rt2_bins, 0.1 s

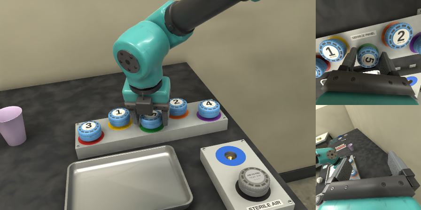R 522 -342 307, 99 -5 -15, -6 -99 -8, 94. L 719 -103 59, -1 -26 -97, -100 6 -1, 59. Camera 624 459 442, 12 -84 -53, -99 -10 -6

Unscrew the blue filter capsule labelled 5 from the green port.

0 128 128 128 128 128 128 0 128 128 128 128 128 90 96
